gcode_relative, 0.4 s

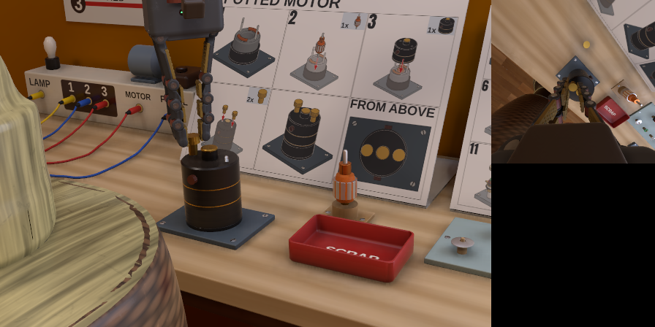R 435 66 136, -1 0 -100, 75 -66 0, 18. Camera -253 -459 411, 78 51 -36, 53 -85 -5

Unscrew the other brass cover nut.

G91 G1 X-0.2 Y-0.3 Z-0.6 A0.2 B-0.4 C51.6 S13.3
